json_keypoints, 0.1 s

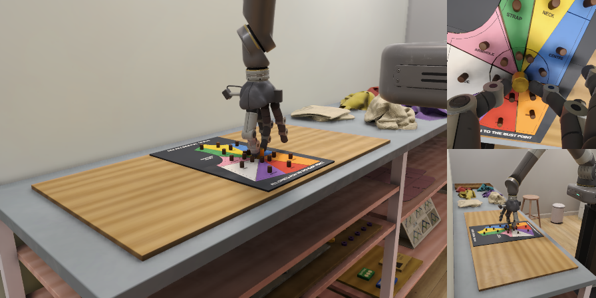R 582 -1 52, 2 -5 -100, 37 -93 5, 25, tips 0 -27 176, 30 97 175, 0 21 178, -30 98 175. Base. Camera -153 670 315, 77 -58 -26, -60 -80 -3
{"arm": {"points": [580.0, 5.7, 171.5, 573.8, 20.1, 50.5, 590.3, -21.3, 52.9], "thumb": [0.0, -26.9, 176.0], "index": [30.3, 96.8, 175.3], "middle": [0.0, 21.1, 178.2], "ring": [-30.3, 97.9, 175.4]}, "base": [0.0, 0.0, 0.000]}

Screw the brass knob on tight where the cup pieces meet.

{"arm": {"points": [581.0, 5.5, 178.0, 574.2, 21.7, 56.8, 592.1, -23.4, 59.5], "thumb": [0.0, -28.4, 175.8], "index": [30.3, 97.1, 175.2], "middle": [0.0, 22.9, 178.1], "ring": [-30.3, 97.5, 175.6]}}
